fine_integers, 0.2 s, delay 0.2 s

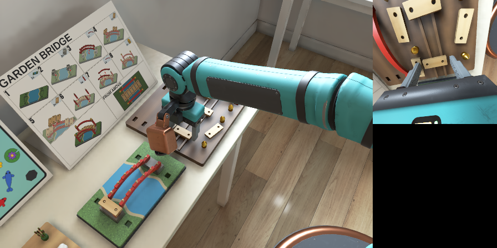R 641 -211 40, 1 1 -100, -97 23 -1, 72. Camera 427 311 786, 22 -58 -79, -94 -35 -1
64110,-21117,4047,-19451,24510,49,7166

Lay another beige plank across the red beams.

64061,-21102,3984,-19452,24505,47,4566
